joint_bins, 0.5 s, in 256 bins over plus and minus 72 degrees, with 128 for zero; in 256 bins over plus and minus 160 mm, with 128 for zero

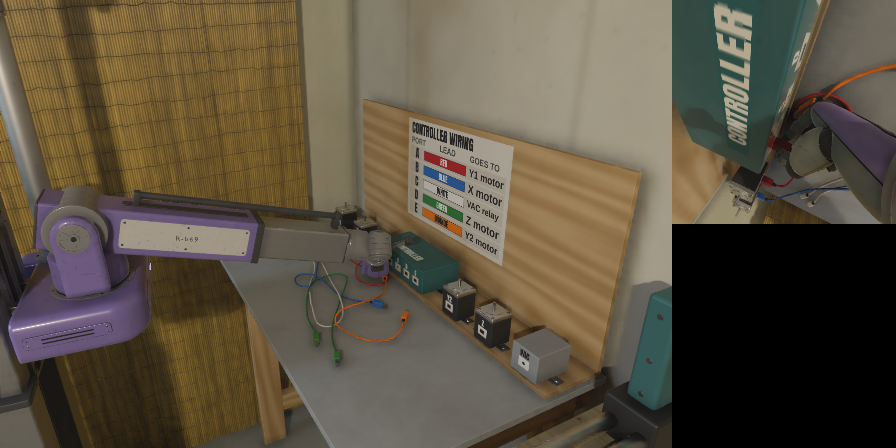R joints -2 74 191 53 -63 87, 772 202 51, 30 95 -5, 3 -6 -100, 0, tips 14 44 119, 15 66 123, 7 33 70, -8 29 64, -17 31 57. Torso joints 709. Base. Camera 253 -1021 716, 28 88 -39, 95 -32 -4

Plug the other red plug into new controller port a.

128 127 124 128 128 127 0 127 128 129 128 128 128 128 128 128 128 128 128 128 128 128 128 128 128 128
